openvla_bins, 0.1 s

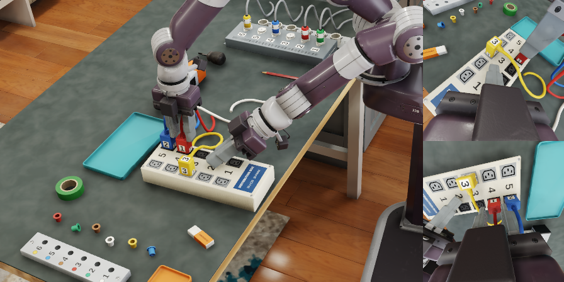R -65 -20 1577, 10 76 64, -89 -22 41, 32. L 5 42 1550, -75 56 33, -13 -62 77, 0. Camera 1077, -11 -77 -63

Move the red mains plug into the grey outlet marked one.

128 130 129 128 129 127 86 128 128 128 128 128 128 0
